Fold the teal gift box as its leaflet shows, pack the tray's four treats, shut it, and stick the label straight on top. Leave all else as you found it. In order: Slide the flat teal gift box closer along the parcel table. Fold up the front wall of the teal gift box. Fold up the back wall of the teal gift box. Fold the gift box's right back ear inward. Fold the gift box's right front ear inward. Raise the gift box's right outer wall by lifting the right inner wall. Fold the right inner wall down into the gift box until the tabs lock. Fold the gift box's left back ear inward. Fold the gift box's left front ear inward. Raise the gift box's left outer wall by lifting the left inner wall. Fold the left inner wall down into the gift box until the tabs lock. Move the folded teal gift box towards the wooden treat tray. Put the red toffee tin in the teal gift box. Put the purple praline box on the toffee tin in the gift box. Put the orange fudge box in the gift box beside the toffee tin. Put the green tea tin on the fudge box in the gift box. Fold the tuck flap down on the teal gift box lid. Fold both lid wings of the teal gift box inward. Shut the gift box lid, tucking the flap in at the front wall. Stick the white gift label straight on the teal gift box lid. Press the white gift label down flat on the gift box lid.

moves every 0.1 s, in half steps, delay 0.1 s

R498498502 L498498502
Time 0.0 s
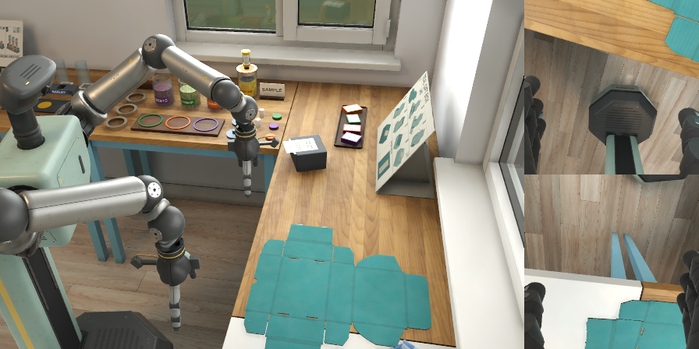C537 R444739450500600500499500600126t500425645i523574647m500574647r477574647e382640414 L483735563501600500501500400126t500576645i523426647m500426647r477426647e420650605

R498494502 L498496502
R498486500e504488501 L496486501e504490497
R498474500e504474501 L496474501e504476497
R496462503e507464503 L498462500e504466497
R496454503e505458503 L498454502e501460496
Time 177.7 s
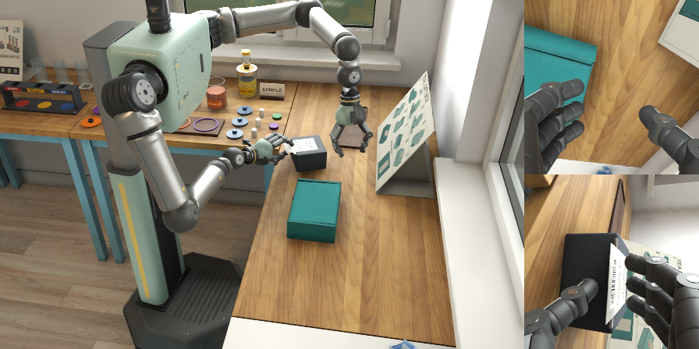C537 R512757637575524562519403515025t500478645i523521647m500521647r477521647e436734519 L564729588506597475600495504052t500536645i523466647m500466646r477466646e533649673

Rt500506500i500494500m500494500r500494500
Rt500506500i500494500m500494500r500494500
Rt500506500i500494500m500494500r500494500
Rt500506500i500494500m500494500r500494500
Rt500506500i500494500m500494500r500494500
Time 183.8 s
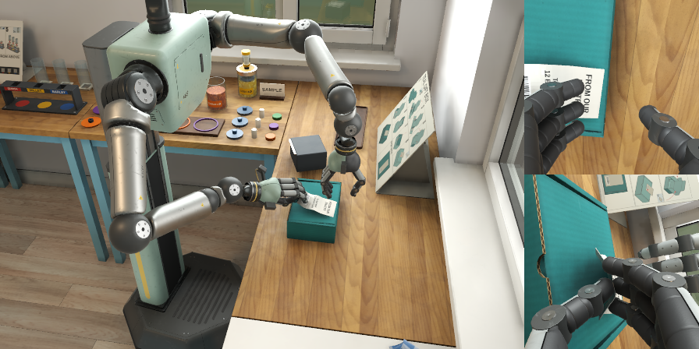C537 R521749558589535529541411480000t500494644i523501645m500507647r477502645e415707475 L553743554500600500598500481052t500536645i523466647m500466646r477466646e527648619

hold
hold
R498496509
R495496515500496500500
R494498518
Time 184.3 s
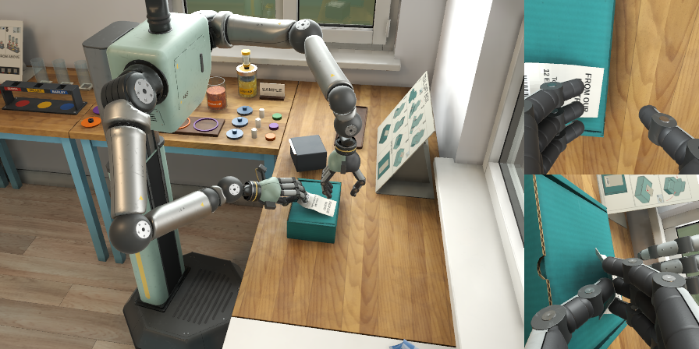C537 R521749560589535530541411481000t500494644i523501645m500507647r477502645e415708475 L553743554500600500598500481052t500536645i523466647m500466646r477466646e527648619

R495500515500496500500
R496502511
hold
hold
hold
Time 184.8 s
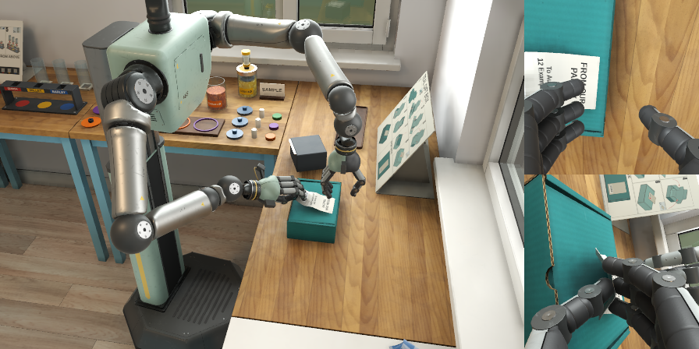C537 R520749561588535532542411481000t500494644i523501645m500507647r477502645e415708476 L553743554500600500598500481052t500536645i523466647m500466646r477466646e527648619

hold
hold
R499498504
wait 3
L497538505502502508500
L496572507503502514500
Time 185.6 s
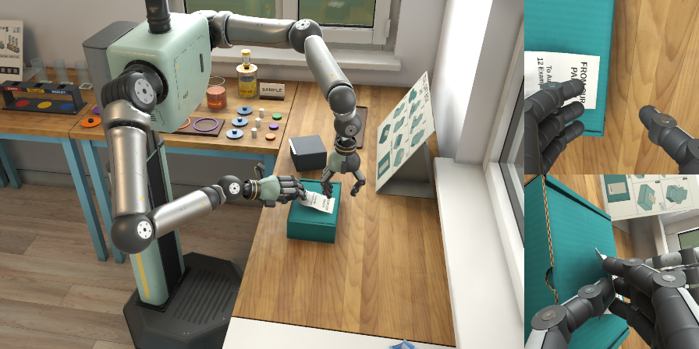C537 R520749562588535532542411481000t500494644i523501645m500507647r477502645e415708476 L553744554499600500598501481052t500536645i523466647m500466646r477466646e527648619

R500502502 L495566505500502510500
R500502502 L499536504499500504500
R499502504 L497522505500500502500
R499504504 L497518503500500502500
Rt500504499m500490495 L499514502
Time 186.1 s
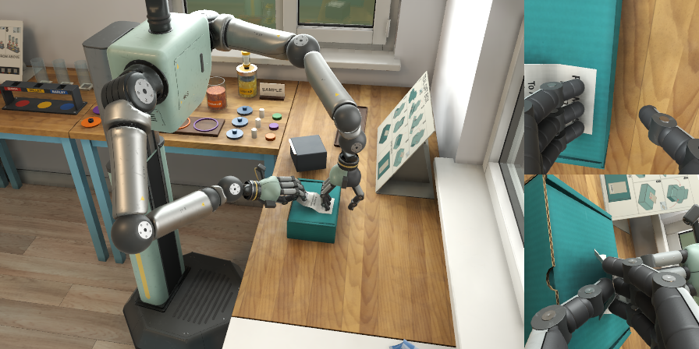C537 R521750562588535532542411481000t500494644i523501645m500507647r477502645e415709476 L553757555492600502598509480052t500536645i523466646m500466646r477466646e525657614

hold
hold
Rt500503499m500493497 Lm500500501
Rt500501500m500498499 L497512503r500500501
Rt500499500m500501500 Li500499501
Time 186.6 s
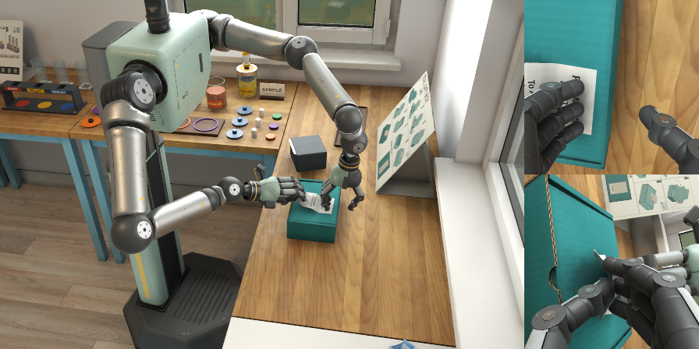C537 R520751562588534532542411481000t500493644i523501645m500507647r477502645e415709476 L553757555490599502597510480052t500536645i523466646m500466646r477466646e524658612

Ri500501500r500501500 Lm500499501
Rt500498500i500502500m500501500r500502500
Rm500501500
Rt500496500i500504500m500503500r500504500
Rt500491500i500509501m500506500r500508501 Lm500499501
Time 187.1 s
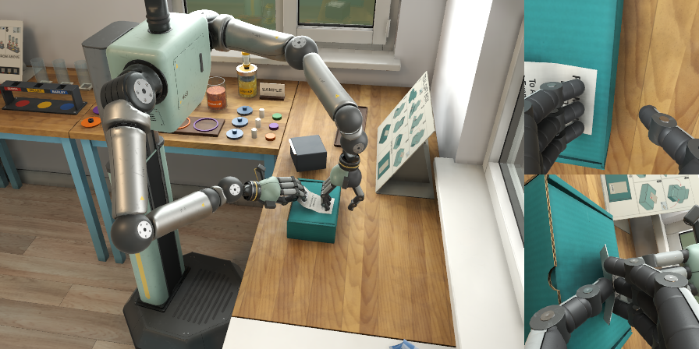C537 R521751562588535532542411481000t500492644i523503645m500509647r477504645e416709476 L553757555490599502597510480052t500536645i523466646m500466646r477466646e524658613

Rt500489500i500511501m500506500r500510501
Rt500489500 Li500498501
Rt500490501i500506501r500505501
Rr500503501 Li500498502
R500498502500500502500
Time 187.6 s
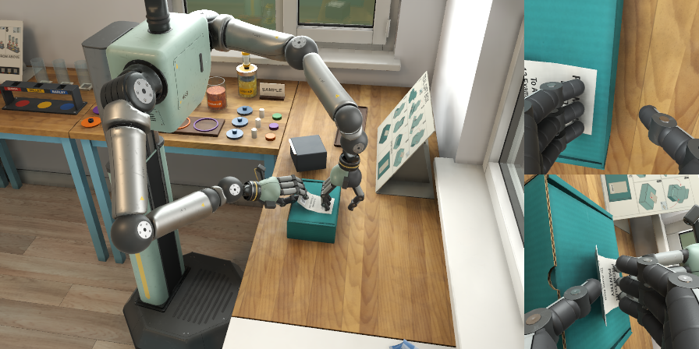C537 R521751562588535532542411481017t500481644i523514646m500515647r477514646e416709476 L553757555490599502597510480052t500536645i523466646m500466646r477466646e524658613

R501500504503500514500
R501504504506500525500t500499500 Lm500498501
R501504504507498531500t500501501 Li500497501
R500502502505500532500
R496502501503500520500t500502501
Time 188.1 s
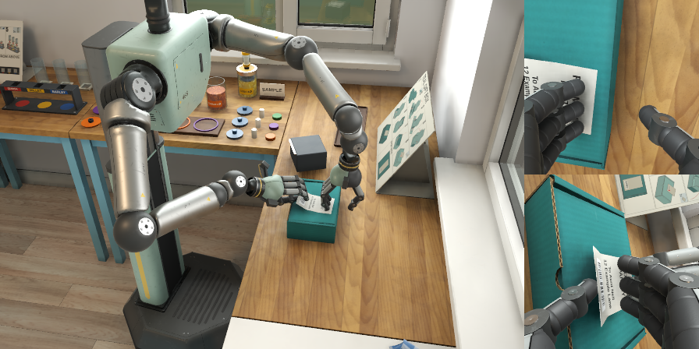C537 R521752562581549534557421478019t500478645i523515646m500515647r477515647e418705473 L553757555490599502597510480053t500536645i523466647m500466647r477465647e524658612

R494500501t500503500
R490500502t500503500 Li500497501
R490500502t500503499 Lm500499501
R487500505t500503499e501496496
R485498506
